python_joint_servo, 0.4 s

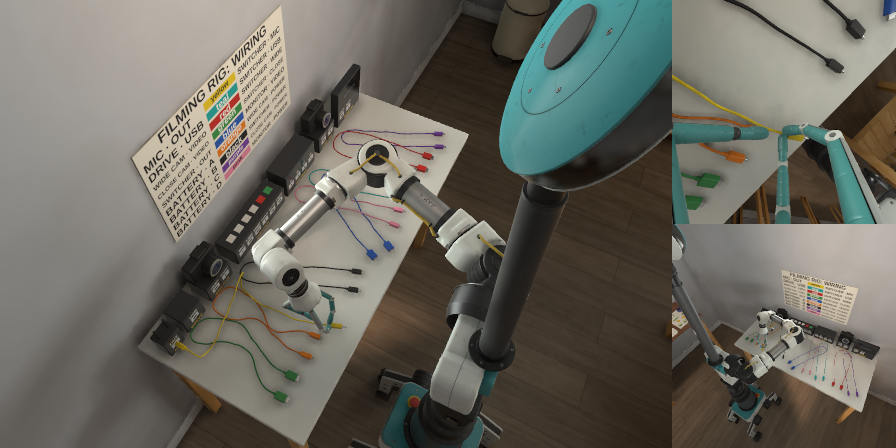R joints 105 24 -105 98 -67 89 57, 397 -13 44, -36 -8 -93, -90 -21 37, 15, tips 0 -29 167, 5 0 199, -7 2 199. Torso joints 248. Base. Camera 144 426 1367, 25 -47 -85, -88 -47 0
arm.servo_j([1.830, 0.423, -1.835, 1.714, -1.164, 1.545, 0.994])
arm.gripper.move(0.015)
arm.move_thumb(0.000, -0.029, 0.167)
arm.move_index(0.005, 0.000, 0.199)
arm.move_middle(-0.007, 0.002, 0.199)
torso.move(0.248)
base.move(0.000, 0.000, 0.000)

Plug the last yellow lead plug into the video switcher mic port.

arm.servo_j([1.902, 0.271, -1.788, 1.817, -1.279, 1.728, 0.403])
arm.gripper.move(0.026)
arm.move_index(-0.014, -0.002, 0.191)
arm.move_middle(0.015, -0.002, 0.191)
